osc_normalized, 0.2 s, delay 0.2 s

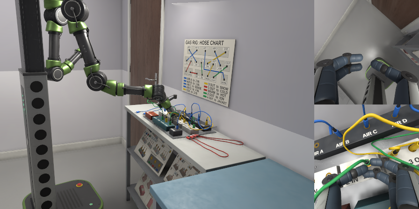R 619 -405 892, 57 -15 -80, -37 -92 -9, 0, tips 0 -6 126, 12 15 132, -12 -2 126. L 357 340 1058, 11 33 -94, 48 -84 -24, 16, tips 0 17 130, 12 -16 131, -12 -16 130. Base. Camera -301 -1566 1334, 54 80 -24, 83 -55 3

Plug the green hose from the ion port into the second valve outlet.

[-0.004, -0.020, 0.030, 0.000, 0.000, 0.000, 0.99, 0.000, -0.077, 0.062, 0.000, 0.061, 0.044, 0.000, 0.069, 0.038, 0.000, 0.000, 0.000, 0.000, 0.000, 0.000, 0.74, 0.000, 0.000, 0.000, 0.000, 0.000, 0.000, 0.000, 0.000, 0.000, 0.000, 0.000, 0.000]
